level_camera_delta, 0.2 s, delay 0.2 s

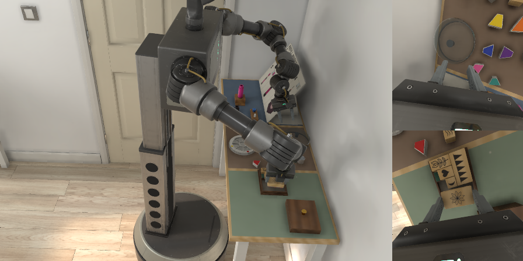R 375 1216 1107, 3 95 30, 99 1 -10, 68. L 482 1172 1479, 33 94 -8, -94 33 1, 47. Base. Camera 1285, 2 65 76, 100 -3 0

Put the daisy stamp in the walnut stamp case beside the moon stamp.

R512503502500492500491 L500500500 B500500500
